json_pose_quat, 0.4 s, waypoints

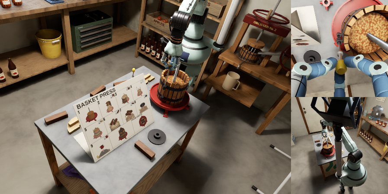R 596 207 1059, -3 1 -100, -77 63 3, 12, tips 0 -13 146, 15 8 146, -11 6 146. Base. Camera 1420 648 1634, -62 -42 -66, -66 74 15
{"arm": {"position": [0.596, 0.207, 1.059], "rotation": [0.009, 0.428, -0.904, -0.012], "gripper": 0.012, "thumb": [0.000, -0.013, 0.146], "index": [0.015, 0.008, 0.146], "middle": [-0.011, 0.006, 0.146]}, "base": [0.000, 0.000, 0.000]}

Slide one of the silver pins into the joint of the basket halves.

{"arm": {"position": [0.597, 0.207, 1.013], "gripper": 0.000, "thumb": [0.000, -0.001, 0.140], "index": [0.000, 0.000, 0.137], "middle": [0.004, 0.000, 0.138]}}
